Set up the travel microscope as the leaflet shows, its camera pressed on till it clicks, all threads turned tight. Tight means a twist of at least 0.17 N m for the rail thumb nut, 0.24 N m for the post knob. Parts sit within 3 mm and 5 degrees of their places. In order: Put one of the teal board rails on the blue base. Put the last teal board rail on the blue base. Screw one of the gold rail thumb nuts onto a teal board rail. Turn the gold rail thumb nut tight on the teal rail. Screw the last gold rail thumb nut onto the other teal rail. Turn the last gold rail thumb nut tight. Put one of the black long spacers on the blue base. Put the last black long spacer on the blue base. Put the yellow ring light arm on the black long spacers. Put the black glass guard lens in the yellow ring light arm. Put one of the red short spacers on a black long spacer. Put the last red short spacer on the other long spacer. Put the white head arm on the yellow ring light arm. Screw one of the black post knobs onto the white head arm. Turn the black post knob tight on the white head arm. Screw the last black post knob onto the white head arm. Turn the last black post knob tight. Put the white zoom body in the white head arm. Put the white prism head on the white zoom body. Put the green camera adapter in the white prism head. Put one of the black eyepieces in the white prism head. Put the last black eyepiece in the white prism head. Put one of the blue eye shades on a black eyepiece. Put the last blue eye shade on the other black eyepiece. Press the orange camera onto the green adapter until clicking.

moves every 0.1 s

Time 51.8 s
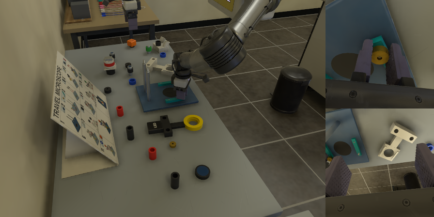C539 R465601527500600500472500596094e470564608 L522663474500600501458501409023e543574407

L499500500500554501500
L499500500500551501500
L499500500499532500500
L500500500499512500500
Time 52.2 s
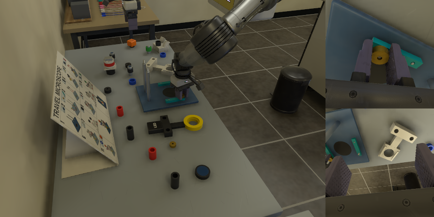C539 R465601527500600500472500596094e470564608 L522663474500600500415500447023e537568410

hold
hold
L500500500500500500509
hold
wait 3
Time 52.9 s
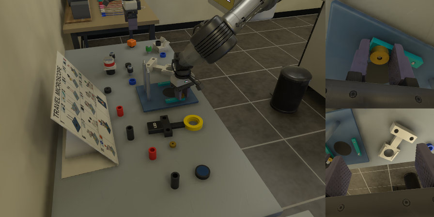C539 R465601527500600500472500596094e470564608 L522663474500600500415500447032e536568410

hold
L500500500500488500500
L500500500500467500500
L500500500500452500500
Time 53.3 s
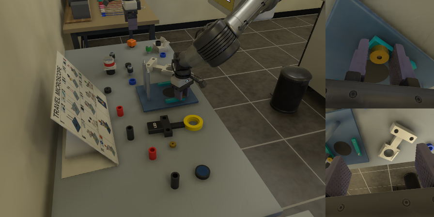C539 R465601527500600500472500596094e470564608 L522663474500600500435500424032e538570409

L500501500500447500500
L500500500500446500500
L500500500500446500500
L500500500500446500500
